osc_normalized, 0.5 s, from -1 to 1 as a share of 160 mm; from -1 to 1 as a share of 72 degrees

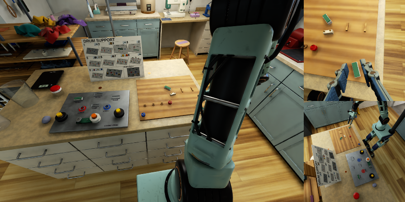R 428 -250 103, 44 17 -88, 36 -93 0, 34. Base. Camera -2 123 611, 66 -10 -74, -15 -99 0

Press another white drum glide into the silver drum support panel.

[-0.010, 0.025, -0.262, 0.000, 0.000, 0.000, 0.51, 0.000, 0.000, 0.000]
